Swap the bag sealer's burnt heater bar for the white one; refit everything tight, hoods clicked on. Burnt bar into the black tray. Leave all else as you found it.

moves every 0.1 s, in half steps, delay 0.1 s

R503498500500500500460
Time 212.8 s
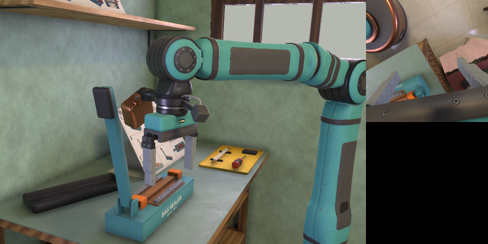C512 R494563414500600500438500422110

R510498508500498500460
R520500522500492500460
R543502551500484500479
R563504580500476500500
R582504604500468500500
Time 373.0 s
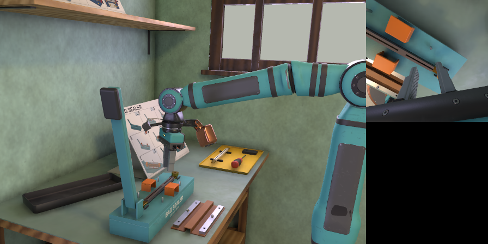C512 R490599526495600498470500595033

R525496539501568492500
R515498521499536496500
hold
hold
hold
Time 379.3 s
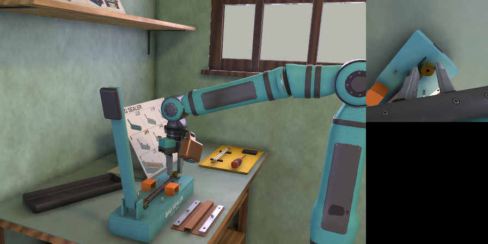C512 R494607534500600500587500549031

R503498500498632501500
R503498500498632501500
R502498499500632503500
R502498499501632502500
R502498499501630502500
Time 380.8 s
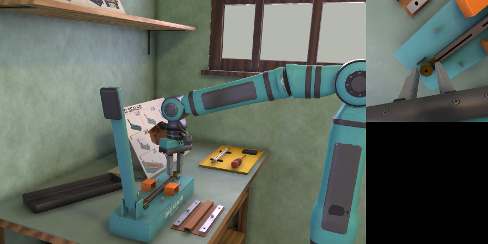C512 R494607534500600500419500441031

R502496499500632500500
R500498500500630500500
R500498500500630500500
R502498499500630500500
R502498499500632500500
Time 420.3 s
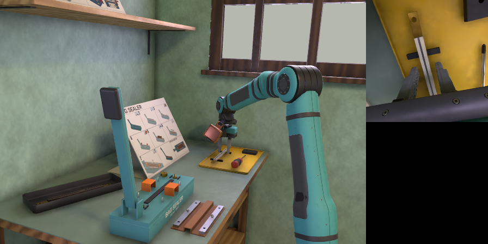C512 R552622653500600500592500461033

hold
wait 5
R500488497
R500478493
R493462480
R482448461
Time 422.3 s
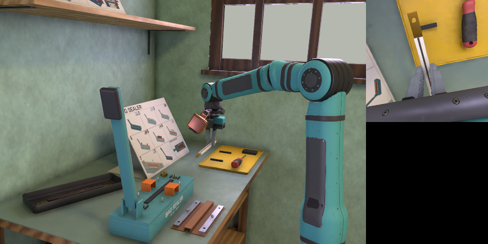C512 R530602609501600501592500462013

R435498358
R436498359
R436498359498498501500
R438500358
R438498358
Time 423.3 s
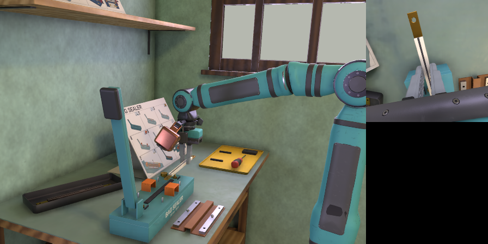C512 R504603551500600501593500464013

R440498362
R444500371498498501500
R455498397
R468498427
R484498460
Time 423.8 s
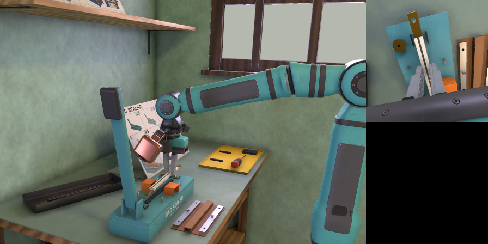C512 R490603519501600502594500465013

R493498483
R499498496498500501500
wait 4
R503498500
hold
hold
R501504502
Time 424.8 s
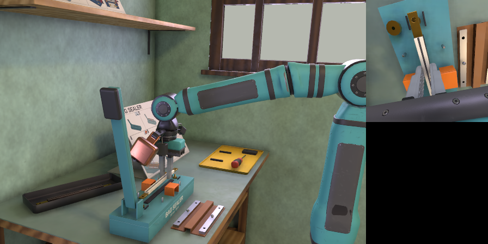C512 R487603514500600501594500465013

R501510502
R501518502
R503520500
R502522499
R502520499
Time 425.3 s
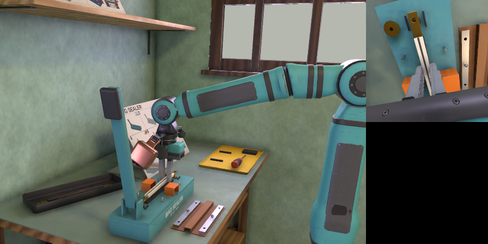C512 R487606514500600501594500465013

R502516499
R503512500
hold
hold
hold
R502500499500500500513
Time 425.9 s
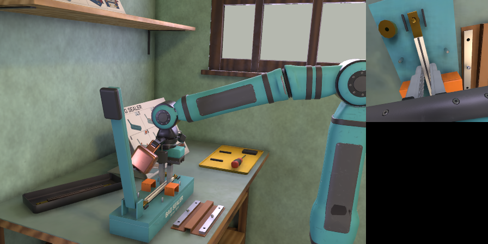C512 R487609514500600500594500465013

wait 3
R503498500
hold
hold
R502486499
R501474502500496500500
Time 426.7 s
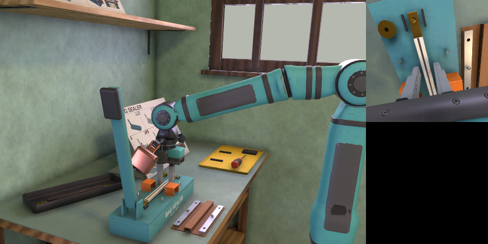C512 R487610514500600500594500465026

R500460510500482500500
R499456523500464500500
R499464540500436500500
R497478556500412500500
R495488567500394500500
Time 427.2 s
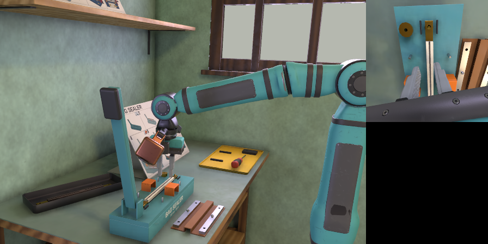C512 R487602519500600500600500490026

R493494571500388500500
R495494569502388499500
R496494564502396499500
R497494551502416499500
R498496536502442499500
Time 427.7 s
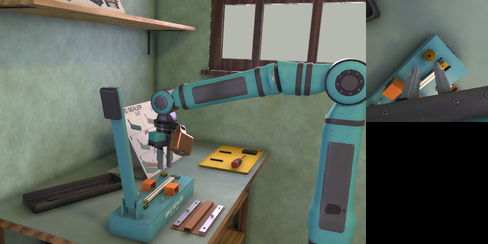C512 R485601532500600500579500561026

R498496518503468500500
hold
hold
R503498500500500500500
hold
hold
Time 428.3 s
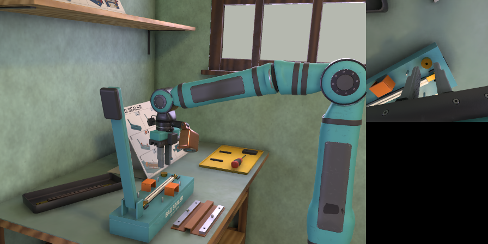C512 R485601537500600500560500580026

R502510499500500500509
R500524497
R500538497
R502542499
R503534500
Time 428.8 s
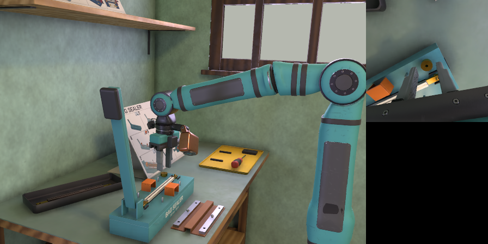C512 R485605537500600500560500580035

R503524500
hold
hold
hold
R502498499500500500465
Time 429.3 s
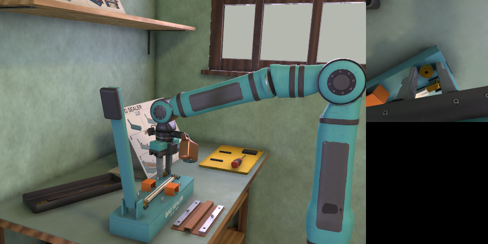C512 R485610537500600500560500580035

hold
hold
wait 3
R506488498
R512476496
R529466492
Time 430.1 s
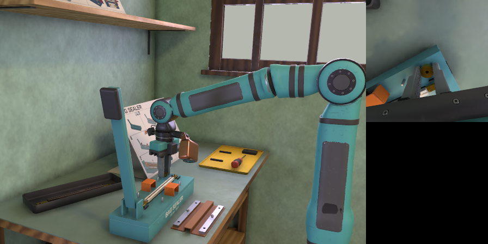C512 R485610537500600500560500580022

R544466486
R553478485
R549492486
R530502491
R514502495
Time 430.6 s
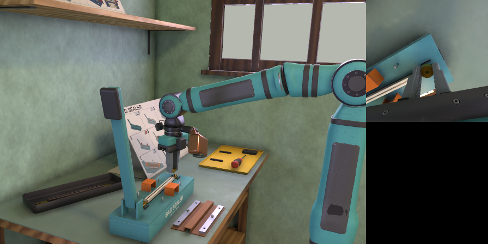C512 R492605535500600500560500580022

hold
hold
hold
R502502499
R500506497
R500510497
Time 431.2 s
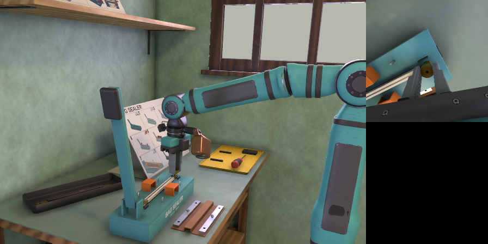C512 R495605534500600500560500580022

R502508499
hold
R502500499
R502500499500502500500
hold
hold
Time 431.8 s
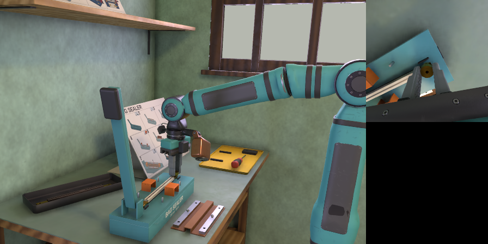C512 R495607534500600500560500580022

R502500499500546500500
R502500499500592500500
R502500499498628501500
R502500499498636501500
R502500499500638503500
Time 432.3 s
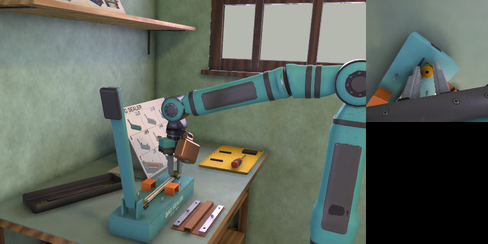C512 R495607534500600500592500538022

R502500499501638502500
R502500499500636503500
R502500499500636503500
R502500499500636503500
R500500500501638502500
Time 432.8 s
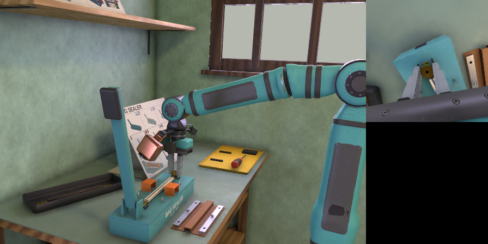C512 R495607534500600500580500440022

R500500500501638502500
R500500500501638502500
R500500500501636502500
R500500500501636502500
R500500500501636502500
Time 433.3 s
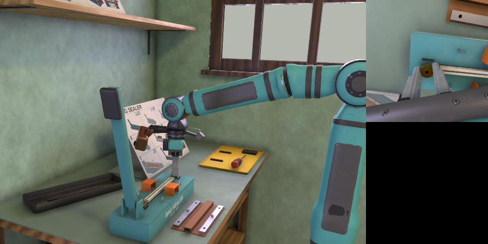C512 R495607534500600500498500400022

R500500500501638502500
R500500500501638502500
R500500500500638500500
R501500502500636500500
R501500502500636500500
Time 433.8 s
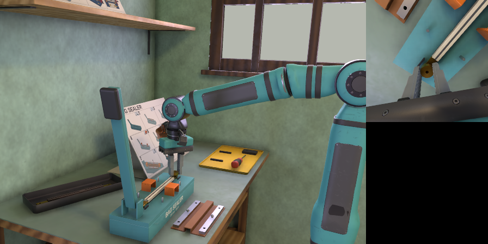C512 R495607534500600500413500451022

R501500502500636500500
R501500502500638500500
R501500502500638500500
R501500502500638500500
R501500502500636500500
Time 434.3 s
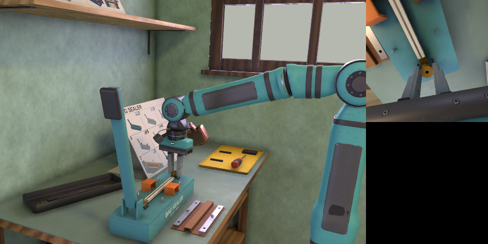C512 R495607534500600500420500559022

R501500502500636500500
R503500500500636500500
R503500500500630500500
R503500500500592500500
hold
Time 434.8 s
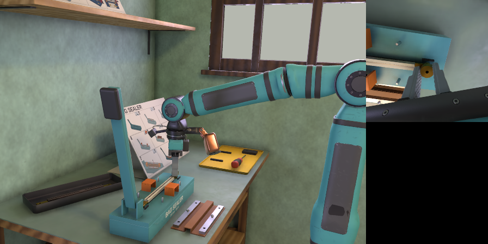C512 R494607534500600500499500600022

hold
hold
hold
R503500500500456500510
R503500500500412500509
R503500500500376500500
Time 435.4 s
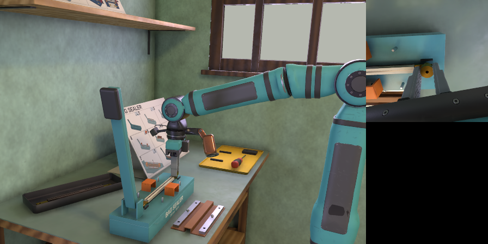C512 R494607534500600500518500598022

R502498499500370500500
R502498499502368499500
R502496499503368500500
R502496499501368502500
R502496499501368502500
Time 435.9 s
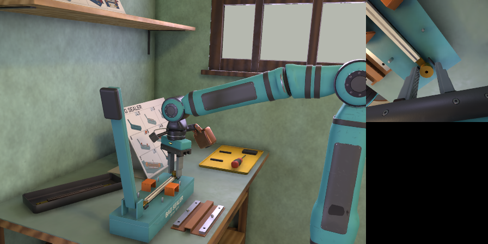C512 R495608534500600500433500575031

R502498499500370500500
R502498499502370499500
R502498499500370500500
R503498500501368502500
R503498500501368502500
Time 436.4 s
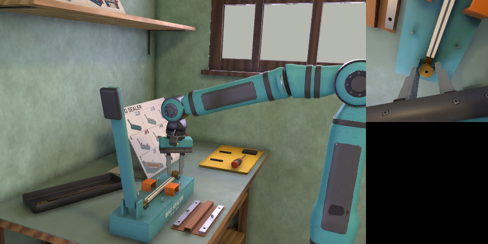C512 R495607534501600500403501474031

R503498500501368502500
R502496499500368500500
R502496499500370500500
R502496499500370500500
R502498499500370500500
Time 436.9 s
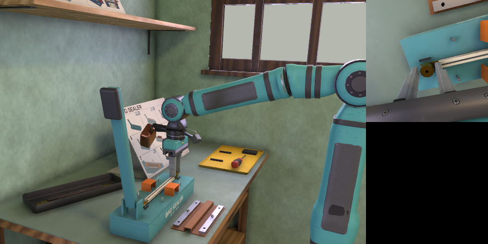C512 R495607534500600500462500408031

R503498500500368500500
R503498500500368500500
R503498500500368500500
R502498499500370500500
R500498500499370498500
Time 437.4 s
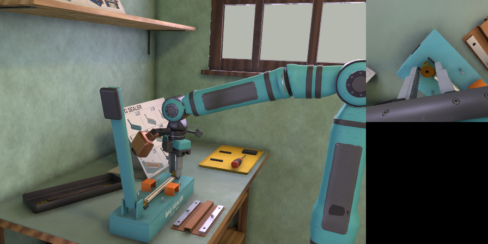C512 R495607534500600501557501418031

R500496500499370498500
R500498500499368498500
R502498499500368500500
R502498499500370500500
R502496499500402500500
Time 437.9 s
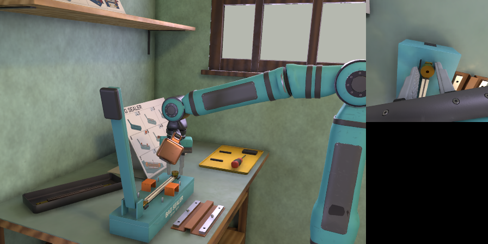C512 R494607534500600500600500505031

R502498499500444500500
hold
hold
hold
R503496500502546499469
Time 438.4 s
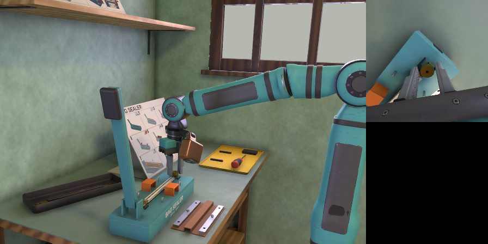C512 R495607534499600500583501556031

R502496499502590499500
R502496499500624500500
R502498499500632500500
R502498499498632501500
R502498499500632500500
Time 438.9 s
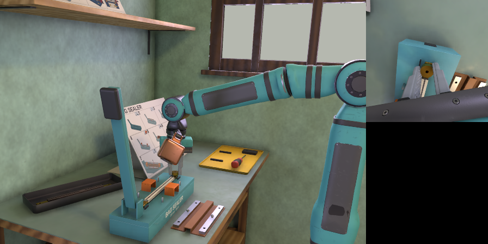C512 R495607534500600501600500497022

R502498499500632503500
R502498499501632502500
R502498499501632502500
R502498499501630502500
R502498499501632502500
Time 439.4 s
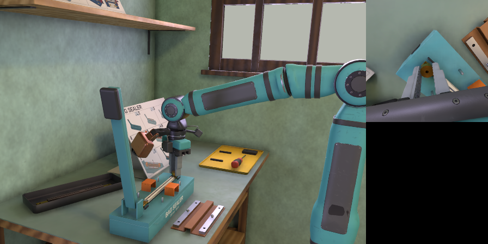C512 R495607534501600500551500414022

R500498500501632502500
R500498500501632502500
R500498500501630502500
R500498500501630502500
R500498500501632502500
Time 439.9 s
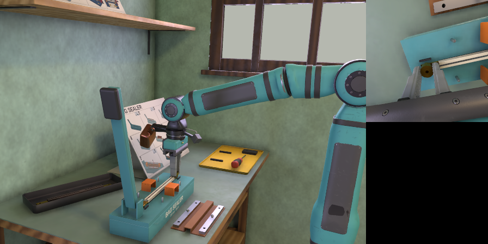C512 R495607534501600500454500411022

R500498500503632500500
R500498500503632500500
R500498500503630500500
R500498500503630500500
R501498502500630500500
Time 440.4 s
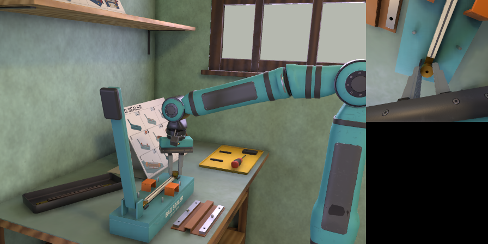C512 R495607534500600500400500491022

R503498500500632500500
R503498500500632500500
R503498500500632500500
R502498499500632500500
R502498499500632500500
